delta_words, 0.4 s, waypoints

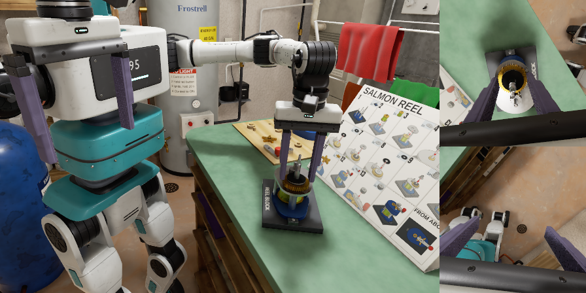R -194 186 397, 0 100 0, -53 0 -85, 128. L 183 351 555, 0 100 0, -99 0 14, 54. Base. Camera 476, 1 45 89, 100 -1 0

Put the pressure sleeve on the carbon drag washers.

L right 6 up 74 away 12 B500500500
